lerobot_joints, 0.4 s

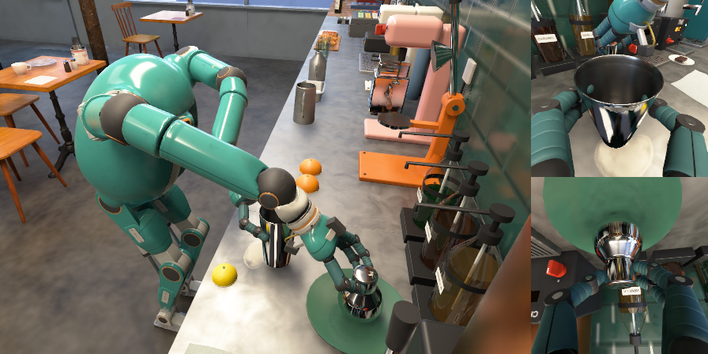R joints -49 142 42 59 -43 26 87, 704 -507 103, 71 -4 -70, 7 100 1, 37, tips 0 -27 145, 12 26 146, -12 29 147. L joints 129 -12 -100 52 -147 45 11, 529 -407 97, 75 -57 -32, -61 -80 0, 67, tips 0 40 145, 12 -44 147, -12 -44 147. Torso joints 426. Camera 623 -965 611, -18 81 -56, 98 22 1
{"right_j1.pos": -49.0, "right_j2.pos": 141.8, "right_j3.pos": 41.7, "right_j4.pos": 59.4, "right_j5.pos": -42.8, "right_j6.pos": 26.2, "right_j7.pos": 86.9, "right_grip.pos": 30, "right_thumb_x.pos": 0.0, "right_thumb_y.pos": -27.3, "right_thumb_z.pos": 144.8, "right_index_x.pos": 11.5, "right_index_y.pos": 25.7, "right_index_z.pos": 146.2, "right_middle_x.pos": -11.5, "right_middle_y.pos": 28.5, "right_middle_z.pos": 146.5, "left_j1.pos": 129.4, "left_j2.pos": -12.3, "left_j3.pos": -99.8, "left_j4.pos": 52.4, "left_j5.pos": -147.5, "left_j6.pos": 45.0, "left_j7.pos": 11.1, "left_grip.pos": 53, "left_thumb_x.pos": 0.0, "left_thumb_y.pos": 40.3, "left_thumb_z.pos": 144.9, "left_index_x.pos": 11.5, "left_index_y.pos": -43.7, "left_index_z.pos": 146.6, "left_middle_x.pos": -11.5, "left_middle_y.pos": -43.9, "left_middle_z.pos": 146.6, "t1.pos": 425.6}

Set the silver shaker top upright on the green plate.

{"right_j1.pos": -51.8, "right_j2.pos": 142.4, "right_j3.pos": 41.9, "right_j4.pos": 59.5, "right_j5.pos": -41.7, "right_j6.pos": 23.7, "right_j7.pos": 86.2, "right_grip.pos": 18, "right_thumb_x.pos": 0.0, "right_thumb_y.pos": 2.4, "right_thumb_z.pos": 132.9, "right_index_x.pos": 11.5, "right_index_y.pos": 2.9, "right_index_z.pos": 138.3, "right_middle_x.pos": -11.5, "right_middle_y.pos": 2.5, "right_middle_z.pos": 137.5, "left_j1.pos": 129.3, "left_j2.pos": -12.3, "left_j3.pos": -99.8, "left_j4.pos": 52.4, "left_j5.pos": -147.5, "left_j6.pos": 44.9, "left_j7.pos": 11.2, "left_grip.pos": 42, "left_thumb_x.pos": 0.0, "left_thumb_y.pos": 8.2, "left_thumb_z.pos": 136.2, "left_index_x.pos": 11.5, "left_index_y.pos": -16.0, "left_index_z.pos": 141.7, "left_middle_x.pos": -11.5, "left_middle_y.pos": -16.1, "left_middle_z.pos": 141.7, "t1.pos": 425.7}
